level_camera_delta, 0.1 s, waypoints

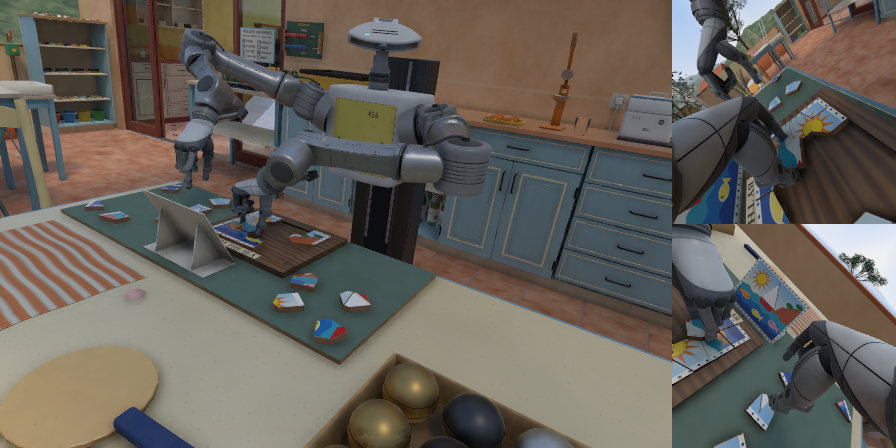R -322 328 1042, 1 100 0, -30 0 -95, 39, tips 12 13 134, 16 89 136, 7 47 80, -11 43 71. L -176 403 957, -14 99 10, 75 17 -64, 31, tips 13 -15 134, 17 -76 135, 7 -48 68, -11 -47 60. Base. Camera 444, 3 37 93, 100 -8 0

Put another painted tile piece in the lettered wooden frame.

R500500500500500500501t500499500i499500500m500500500r500500500 L501502500500500500502t500502500i500497500m500500500r500500500 B500500500
